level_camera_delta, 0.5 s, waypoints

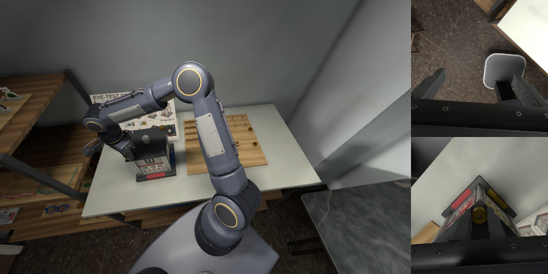R -322 558 336, 0 100 0, -88 0 48, 23. L -548 428 37, 0 100 0, 74 0 67, 110. Base. Head -42 52. Camera 1602, 0 79 62, 100 0 0

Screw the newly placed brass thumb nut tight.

R500501500500638500491 L500500500500500500500 B500500500
